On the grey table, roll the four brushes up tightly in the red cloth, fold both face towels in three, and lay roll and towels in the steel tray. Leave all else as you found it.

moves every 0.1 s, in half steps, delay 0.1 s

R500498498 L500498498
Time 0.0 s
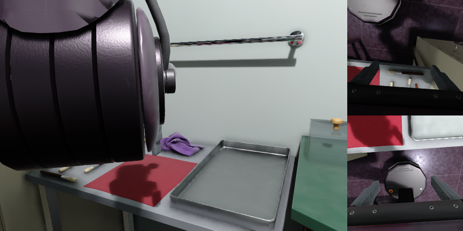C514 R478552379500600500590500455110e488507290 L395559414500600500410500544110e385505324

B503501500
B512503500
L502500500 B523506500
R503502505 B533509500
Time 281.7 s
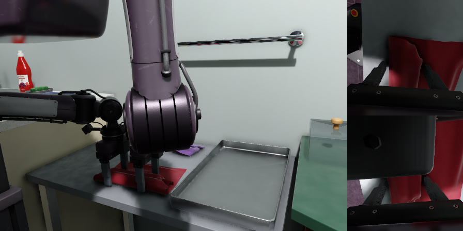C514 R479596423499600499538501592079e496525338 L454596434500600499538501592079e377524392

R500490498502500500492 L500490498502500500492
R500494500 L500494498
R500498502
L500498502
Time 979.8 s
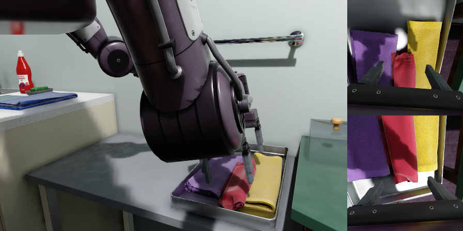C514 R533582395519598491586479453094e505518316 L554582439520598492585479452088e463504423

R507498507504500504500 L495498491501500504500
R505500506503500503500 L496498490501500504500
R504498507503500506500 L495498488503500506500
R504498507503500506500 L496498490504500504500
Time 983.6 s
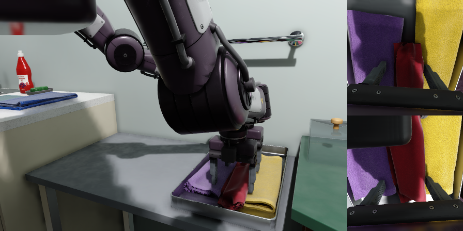C514 R536591405500600500588500452086e509514326 L550591433501600501587500451080e470500418

R490498501500500500496 L490496501
R490496504500500500496 L490496501500500500496
R490496504500500500496 L490496501
R493496501500500500496 L493496501500500500496
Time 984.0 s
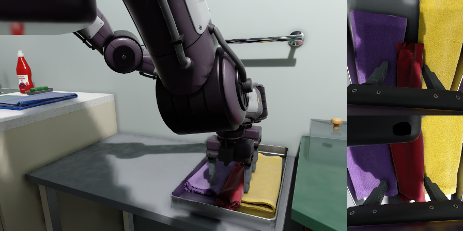C514 R535591406500600500588500452078e509514326 L549591433500600501587501451072e469501419

R494498500500500500496
R497498500500500500496 L497498500500500500496
R499498499500500500496
R500498497500500500496 L497496497501500499496
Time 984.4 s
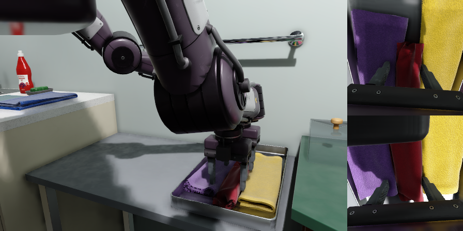C514 R534591406500600499588500452070e508514327 L548591434500600501587501451064e468502419

R499498499500500500496 L497496497
R499498499500500500496 L496498498500500500496
R499498499500500500496
R499500499500500500496 L499498499500500500496
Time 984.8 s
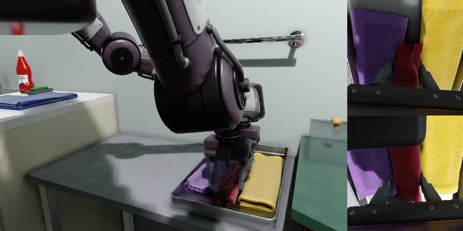C514 R534591406500600499588500452062e508514327 L548591434500600502587501451056e468502419

R499500499500500500496
R499498499500500500496 L497496497500500500496
R499498499501500499496
R499498499501500499496 L496498498500500500496
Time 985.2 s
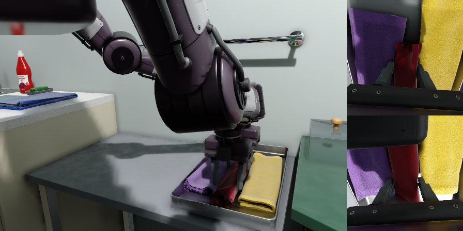C514 R534591406500600499588500452055e508514327 L548591434500600502587501451048e468502419

R497498497500500500496
R499498499501500501496 L497498500500500500496
R499498499501500501496
R499498499500500500496 L497496497500500500496
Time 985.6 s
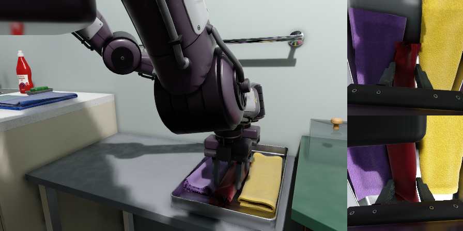C514 R534591406500600500588500452047e508514327 L548591434500600502587501451040e468502419

R499498499500500500496 L497496497
R499498499500500500496
R499498499500500500496
R499498499500500500525 L499498499500500500524
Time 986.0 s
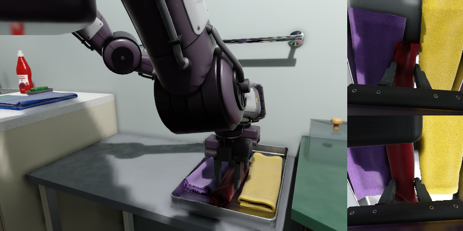C514 R534591406500600500588500452039e508514327 L548591434500600501587501451036e468502419

R499496499 L499494499
R500490497 L496490498
R499488496 L496488498500500497500
R497490497501500499500 L496490498
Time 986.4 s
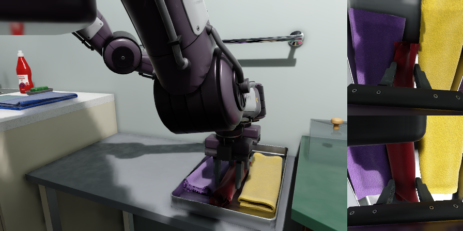C514 R534590406500600500588500452051e508514327 L548590434500600501587501451037e468502419

R496492498 L496492498
R494494500499500496500 L496494498497500497500
R493496501497500494500 L494496500497500494500
R491496502497500494500 L490498501497500494500
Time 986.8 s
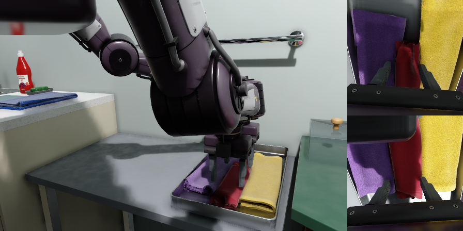C514 R533589406501600500588499452064e507515326 L548589434502600501587499451060e466503420

R491496502497500494500 L489498502497500494500
R490496504497500494500 L490496504497500494500
R491498502497500494500 L491496502497500494500
R493498501497500494500 L492498500497500494500
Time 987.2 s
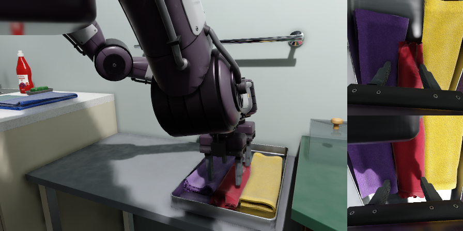C514 R532588407506600498588494452064e507515326 L546589435506600499587494451060e461506421

R496500498496500493500 L496500498496500493500
R499502499496500493500 L497502497496500493500
R500504497496500493500 L499502499496500493500
R500506497496500493500 L499504499496500493500
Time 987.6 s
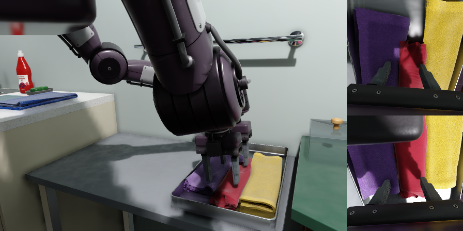C514 R531589407511599495587488453064e508514327 L545589435511599496586488451060e458508421

R499508499496500493500 L499506499496500493500
R499508499497500494500 L499506499496500493500
R499508499499500493500 L500506497499500493500
R500508497497500494500 L499506496497500494500
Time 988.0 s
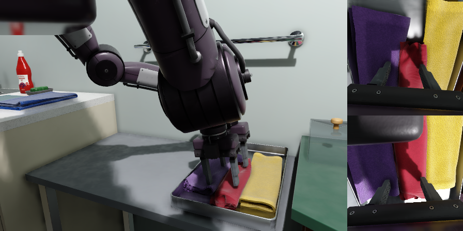C514 R531590407516598492587482453064e509513328 L545591435517598493586482452060e456509421

R500504497 L497504497
hold
hold
hold
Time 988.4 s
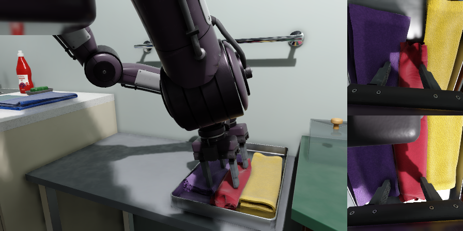C514 R531592407518598491586480453064e510513329 L545592435519598492585479452060e455510422

hold
R499500499500500497500 L500500497501500499500
R499502499500500497496 L501502499501498499496
R502502496500500497500 L501502499
R503500494497500497500 L504500496500500497500
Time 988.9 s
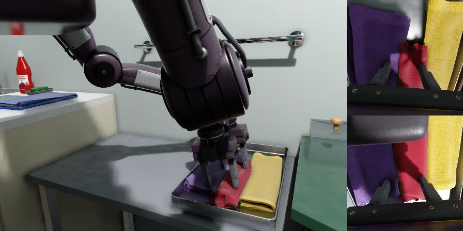C514 R531592407519598491586479453064e510513329 L546592435520598493585479452060e454510422

R506500495497500497500 L505500493499502496500
R509500495499500496496 L503500494497500494500
R510500493497502494500 L504500496497500494496
R507500493497502494496 L506500495497500494500
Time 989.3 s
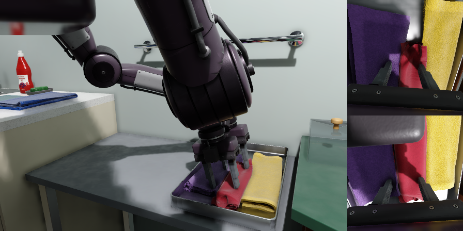C514 R533592407522597490585476454056e511512329 L547592434523597491585476452052e454510421

R506500495499500496500 L506500495499500496496
R506500495499500496496 L504500496497500497500
L502498496497500497496
R502500496499500499496
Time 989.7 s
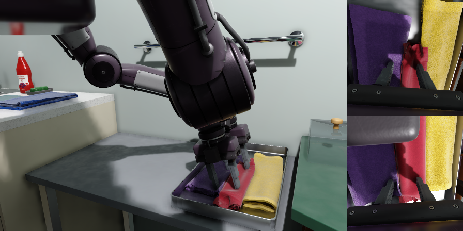C514 R534592406525596488584473453048e511512329 L548592434525596490584474452048e454510421

L499500499500500500496
R500500497500500500496
hold
hold
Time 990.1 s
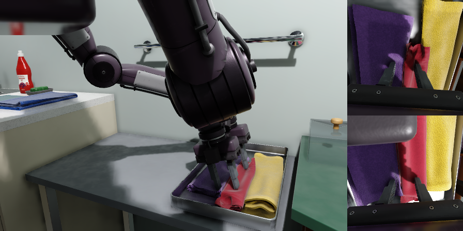C514 R534592406525596488584472453040e511512329 L548592434525596490584473453040e454510421

hold
R499496499 L500496497
R499492499 L500492497
R500490497 L499488499
R500488497 L499488499
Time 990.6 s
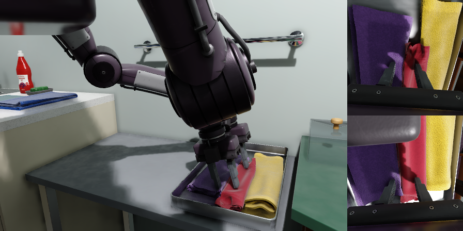C514 R534591406525596488584472453040e511512329 L548591434525596490584473453040e454510421

R499486499 L499486499
R499486499 L499486499
R500486497 L499486499
R500488497 L497486497
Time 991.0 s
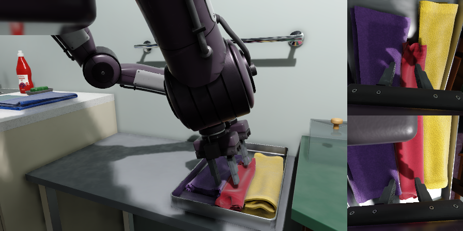C514 R534589406525596488584472454040e511513328 L548589434525596490584473453040e453511422

R499488499 L499486499
R497488497500500500540 L499488499500500500540e502500493
R500488497501500501540 L500488497501500501540
R502490496503498506540 L500490494504500504540
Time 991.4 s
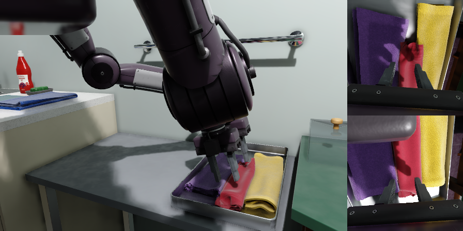C514 R534587406525596488584472453040e510513328 L548587434525596490584473453040e453511421

R503492494504498507540 L503492494504500507540
R506494495504500507534 L506494495504500507540
R507494496504500507500 L507494493504500507528
R506494495503500506500 L506494495503500506500
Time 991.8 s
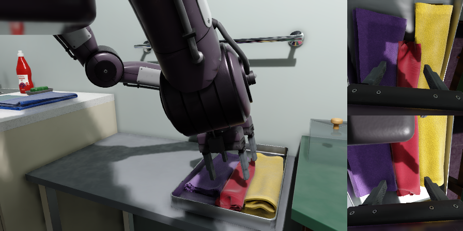C514 R535585405520598490586478453080e510514326 L549585433520598492585478452081e455510420

R506496495503500506500 L506494495503500506500
R506498495504500507500 L507494493503500506500
R506498495503500506500 L506498492503500506500
R506500495501500504500 L506500495504500504500
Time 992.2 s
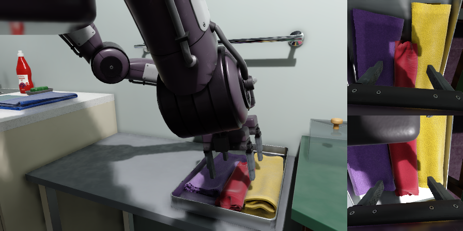C514 R537585404515599493587484453094e509514325 L551585432516599494586483452094e460508420

R504502496503500503500 L507502496503500503500
R503504497503500503500 L506504495503500503500
R502506496503500503500 L506504495503500503500
R500508497 L502506496
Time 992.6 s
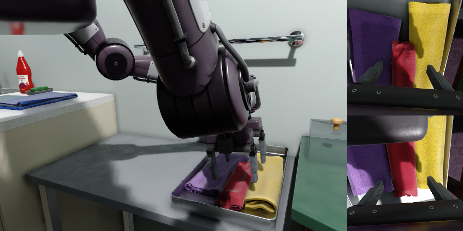C514 R538586404512599494587487453094e509515325 L553586431513599496586487451094e463505419

R500508497 L497508497
R500508500500500500500 L497508500500500500500
R499510499 L497508500
R499510499 L499508499
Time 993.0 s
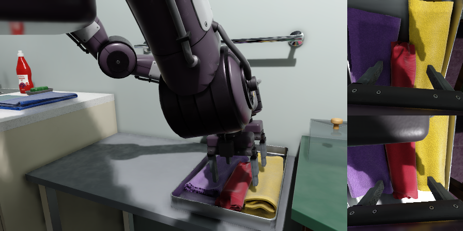C514 R538588404511599495587487453094e510514325 L553588431512599496586488451094e465504419

R500510497 L497510497
R499508499 L497510497
R499510499 L497508497
R499510499 L497508497
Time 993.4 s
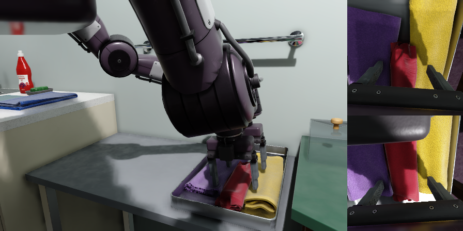C514 R538590404511599495587487453094e510514325 L553591431512599496586488451094e466504419

R499508499 L499506499
L497502500
hold
hold
R497500497500500500496 L497498497500500500496
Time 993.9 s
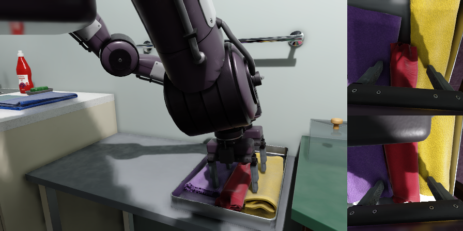C514 R538592404511599495587487453094e511514325 L553592431512599496586488451094e466503419

R497500497499500501500 L496498498
R494498500499500499500 L494498500499500499500
R491496502497500494500 L491498502496500496496
R489496502497500494496 L489496502496500493496
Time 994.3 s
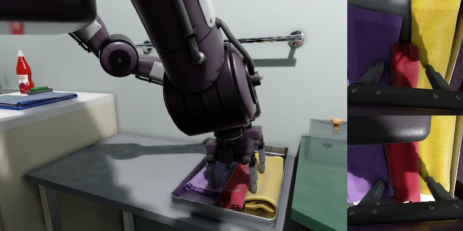C514 R538592404511599494587487453091e511514325 L553592431512599496586487451090e466503419

R491496502497500494496 L487496504497500494496
R494498500499500496496 L491498502499500496496
R497498500499500499496 L496498498499500499496
R499500499500500500496 L499498499500500500496
